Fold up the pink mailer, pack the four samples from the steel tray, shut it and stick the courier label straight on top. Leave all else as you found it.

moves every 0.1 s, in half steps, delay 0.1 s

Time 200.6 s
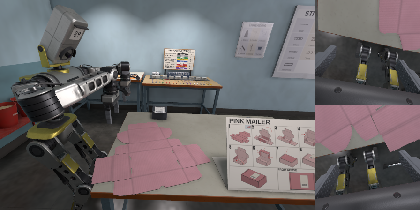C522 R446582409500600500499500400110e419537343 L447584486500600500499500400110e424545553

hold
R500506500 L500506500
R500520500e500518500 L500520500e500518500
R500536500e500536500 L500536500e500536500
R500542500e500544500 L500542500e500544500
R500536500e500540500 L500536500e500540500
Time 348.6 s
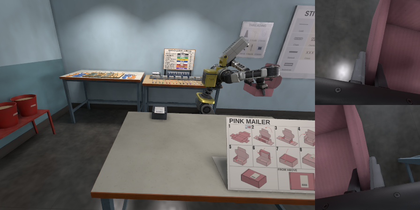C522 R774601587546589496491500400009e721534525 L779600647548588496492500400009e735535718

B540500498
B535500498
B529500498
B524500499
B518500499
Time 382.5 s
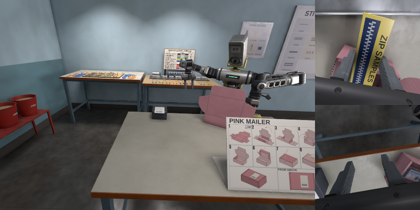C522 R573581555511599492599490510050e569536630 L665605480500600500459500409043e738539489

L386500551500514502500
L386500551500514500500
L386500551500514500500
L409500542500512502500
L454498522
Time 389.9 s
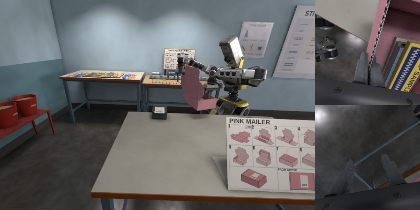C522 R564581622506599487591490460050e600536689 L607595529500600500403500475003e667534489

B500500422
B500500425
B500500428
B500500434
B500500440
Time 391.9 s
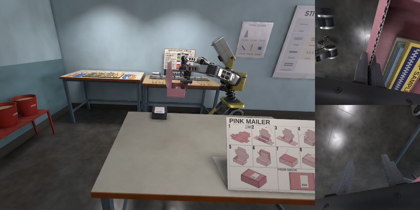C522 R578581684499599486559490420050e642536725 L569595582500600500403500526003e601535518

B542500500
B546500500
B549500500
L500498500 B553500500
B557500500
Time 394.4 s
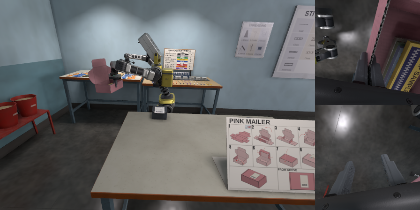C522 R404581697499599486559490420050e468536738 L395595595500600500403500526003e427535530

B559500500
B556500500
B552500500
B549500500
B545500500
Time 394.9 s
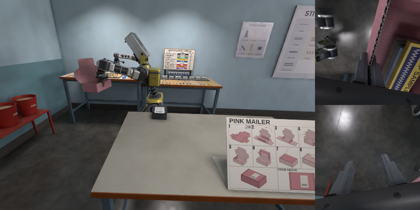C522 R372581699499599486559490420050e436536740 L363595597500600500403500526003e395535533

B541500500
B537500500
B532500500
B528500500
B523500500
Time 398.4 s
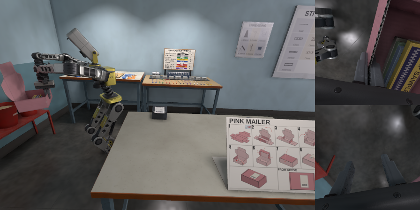C522 R231581575509599490598489486050e246536649 L297595497500600500414500449003e366535475

B567505584
B566505583
B565505581
B564505579
B562505577
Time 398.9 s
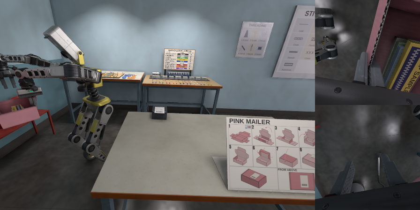C522 R219581507512599493598489517050e211536583 L307595454500600500434500425003e379535455

B560504574
B557503570
B553503566
B549503562
B546503557
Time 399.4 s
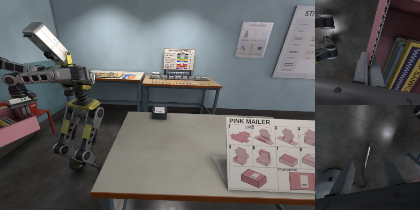C522 R227581448513599497590489543050e199536518 L326595421500600500457500410003e395535441

B542502552
L498498500 B538501547
B533501542
R498500502 B528501536
B523501529
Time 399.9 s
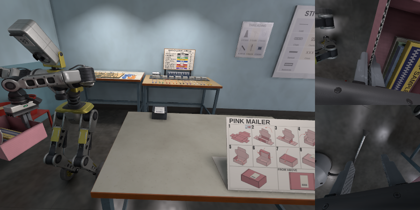C522 R242581409514599499580490560050e201536472 L344595401500600500475500403003e409535434

B519500522
L498498500 B514500516
R498500502 B508500510
B503500505
R498498502 B501500506
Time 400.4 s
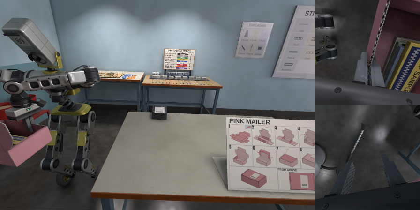C522 R250582394514599500575490566050e204536454 L353595394499600500483500401003e414535432

B503500512
B505500521
B508500530
R502500500 B510500538
B512501546
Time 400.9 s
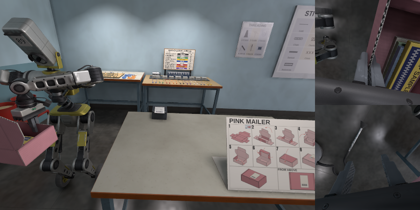C522 R257581388514599501571490570050e207536445 L359595395500600500489500401003e419535436

L502498500 B513501553
R502500500 B514501559
B516501565
B517501570
R502500500 B518501574
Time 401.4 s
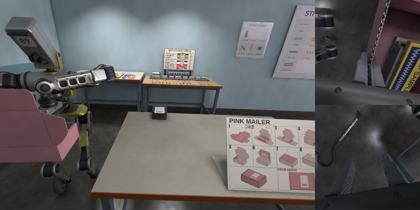C522 R284581370513599504555490583050e223536415 L382595398500600500510500400003e432535450

B519501577
B519501580
B520502582
L500498502 B520502582
B520502582
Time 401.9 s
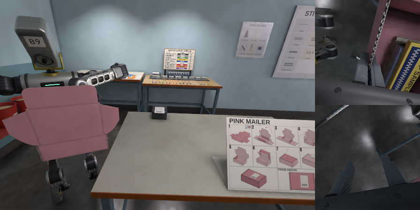C522 R326581355512599507528490595050e255536380 L413595410500600500538500408003e444535475

B520501581
B519501579
B518501575
B517501572
B517501567
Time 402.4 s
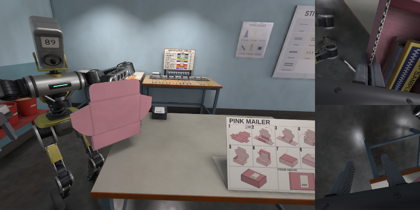C522 R373581353509599511498490599050e297536356 L438595431499600500564500423003e449535503

L500498498 B516501562
B514501556
B512501549
R498498500 B510500542
B508500534
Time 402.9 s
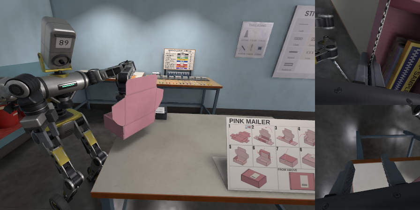C522 R407581361506599512476490596050e332536346 L453595452500600500580500440003e447535524

R498500498 L500498498 B506500526
B504500517
R498500498 L500498498 B502500509
hold
L500498498
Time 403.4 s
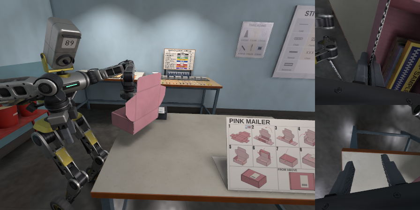C522 R419581365505599513467490594050e346536345 L457595460500600500585500447003e445535532

hold
hold
L500506500
L502544500
L506586499500500498500
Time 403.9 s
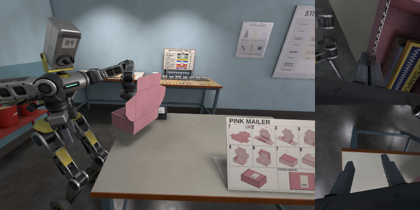C522 R419581365505599513467490594050e345536345 L457595460500600500585500447003e445535531

L508602498
L505592497
L502572498
L502554500500502500527
L502530500
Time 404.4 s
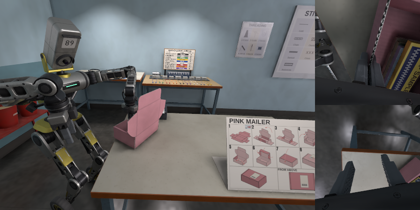C522 R419581365505599513467490594050e345536345 L458619460500600500585500447003e448546529

hold
hold
L500490502
L505450503e495470505
L512410508e491454514
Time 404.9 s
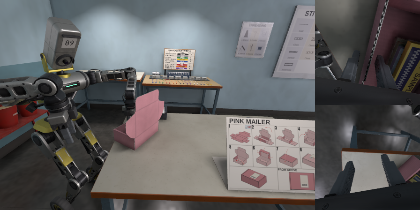C522 R419581365505599513467490594050e345536345 L459622460500600500584500446030e448548528

L533408520e489460525
L558426535
L582444548
R507500505500498498492 L595454553
R542502526502486481500 L600456555
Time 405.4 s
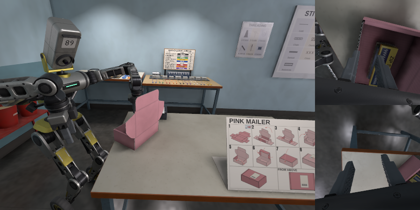C522 R419581365505599513467490594050e345536345 L471601467500600500584500446030e446539534

R582504548507474464500 L597454553
R599506561507470458500 L594444548
R601506562507468456500 L592436538500498498512
R601504562507468456500 L585434515491494498500
R603504562507468454500e543516509 L576438490477490499500
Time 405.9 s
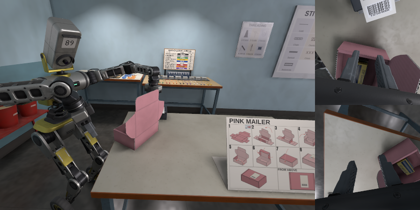C522 R438583377530593521446498584042e353538346 L497587480499600499585500447041e446537532

R603504562508468453500e550520512 L564448456456480497500
R594504558507470458500 L552460436446474495500
R559502537504482472500 L531476453463482498500
R521500514 L510494481485492499500
R504498501501498496500 L501498496
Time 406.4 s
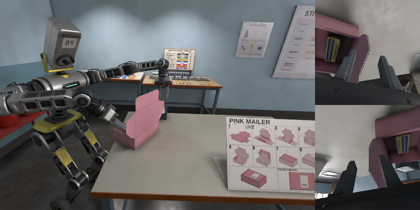C522 R462584392553577537429516568042e364543349 L512575471503594467592484463042e447538522

hold
hold
hold
hold
R509520512500498502494 L499520494500502502494
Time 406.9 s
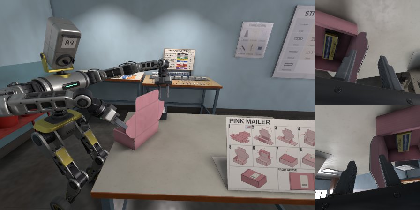C522 R462584392554575538428517568042e364544348 L512574471504594466592483465042e447538523

R520542524501496504500 L496538489502506502500
R525552531501494504500 L495546487502506502500
R522544528500494502464 L494542491502506502464
R510526518 L493526495
R500510508500500500500 L494510501500500502500
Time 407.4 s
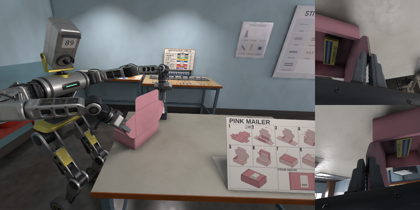C522 R467593398550576540425515565003e371547351 L511583469502594467591485460002e448542522

R492506510502512502500 L486504503499488504500
R485508515505526503500 L479506507499474506500
R479508525509540506500 L467506509500460510500e491488553
R478508529512550508500 L461506510501450514500
R480510531510554508500 L462508504501446512500
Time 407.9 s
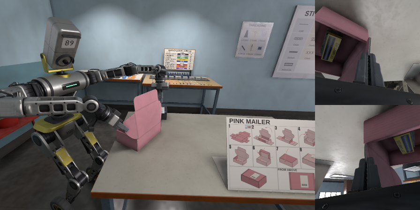C522 R464594401559575531442512581002e369544351 L506584471505594467598489483002e447541531

R484510530507552505500e517490511 L465508499498446509500
R486512530507552503500e527510513 L467510497497448507500
R489512533507558503500e544504525 L466510493495442505500
R491512537508566500500e562496542 L463510491495434505500
R496512538507570496500 L461510488493430504500
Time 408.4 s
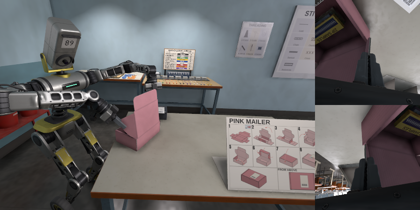C522 R461595408569573500493507599002e374541354 L498584470519593469593493537002e443538543

R500512537507570492500 L462510484490428502500
R501514533504564489500 L464514485485436499500
R500516529501554484500 L467516489482448494500
R497520523497540478500e551516565 L469520496481460488500
R494522518492526473500 L472524502480474484500
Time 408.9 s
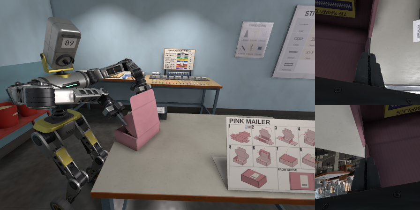C522 R461597417568563461549501587002e394543373 L489587467541587473557499582002e440534548

R491524514488516474500e531514549 L475526507481486479500
R490524508486508474500e524502546 L478528511483494477500
R489520504485500479500e515496534 L482524510486500481500
R490516502486494484500e512496528 L488520509492506483512e489520525
R494510499490496492500e508494519 L493514508498506488500
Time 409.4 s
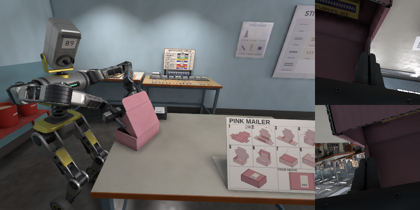C522 R458602420577539450556498583002e402545386 L483594469561570463550502587002e436540558

Re504496511 L497506503
L486482513504506499500
R500502500 L469452529508516498500
L473442536518532496500e455480546
L494454532529550492500e461482537
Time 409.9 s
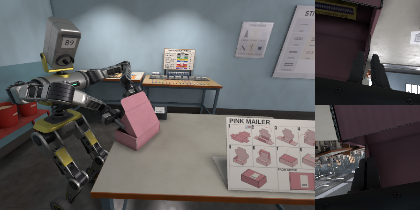C522 R458603420578536450554499584002e403544388 L478588474560569459559496581014e432540565

R500502500500500500500 L512464526536562488500e472488524
L517466523538564486500
L519462521538566486500
L528456506540570487500
L540448485542574485500
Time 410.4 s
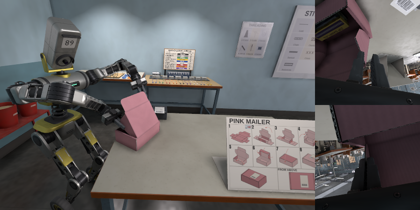C522 R458603420579536450554499584002e403544388 L481578481543578454590468530014e425537571

L547442472544578485500
L548440465544578485540
L534448448536564486540
L513460428525544491540e529460406
L487476409513522493515e517464417
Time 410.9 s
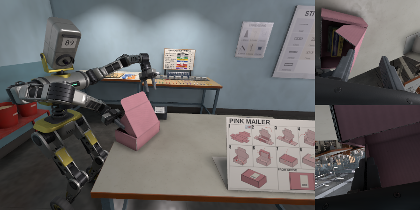C522 R458603420579536450554499584002e403544388 L492563470525589462581459458056e435527551

L461492396e511472426
L449502392500502498500e506476431
L445506395
L461506431500500500500
L484504473
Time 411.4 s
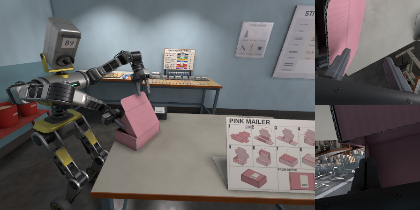C522 R458603420579536450554499584002e403544388 L480562443525590464577459451062e438519530

hold
hold
hold
hold
L480516502504498509500
L460532504510498516500
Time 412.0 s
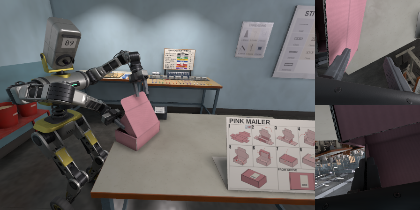C522 R458603420579536450554499584002e403544388 L480562442525590464577459451062e439518528

L457544501512500516500
L464548495509500514500
L471556488509500514500
L478564482509500514500
L483564487508500517500
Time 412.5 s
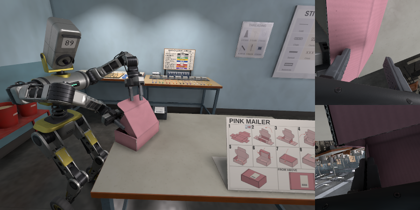C522 R458603420579535449554498584002e403545388 L471572442512595473582475449062e440520525

L489560494508500517500
L497554495507500515500
L509548492507498513500
L514540491504498507497e507518474
L514532491500500502490
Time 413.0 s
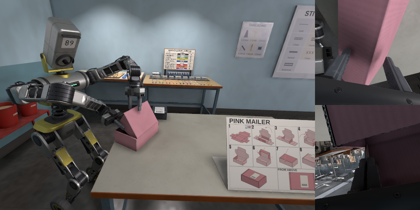C522 R458604420579535450554498584003e403545388 L469585440499598481585491447062e444527517

L513520493497500495500
L509514494494500489487
hold
R500498500500500500512 L498506500498500498497
hold
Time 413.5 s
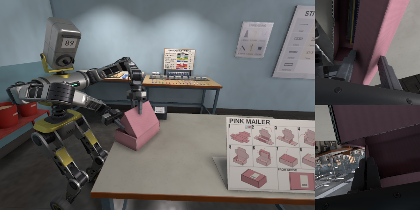C522 R458603420579536450554499584002e403545388 L472589438502598479584487448041e444528516

hold
hold
R496502501
R467506509e503488516
R437508513501498506500e502478520
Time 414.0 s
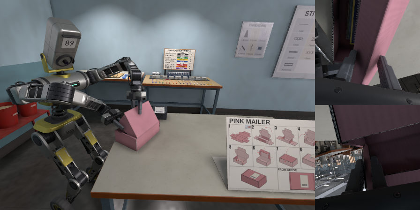C522 R457603420579536450554499584014e403545388 L471589438503598478584486448039e444528517

R452504506503498505500
hold
R500502498500502502500
hold
hold
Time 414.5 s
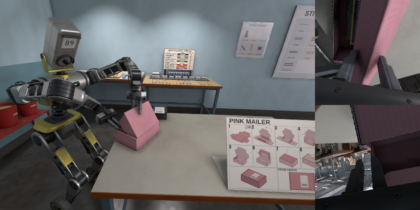C522 R449604421578539451554499584014e403542389 L471589438502598478584486448039e444528517

L500500500500500500500
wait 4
R479496468513500522500 L500502500
R458488437528500545500 L500504500
R452464430536500556500 L500506500502502502500
R456442438537500558500
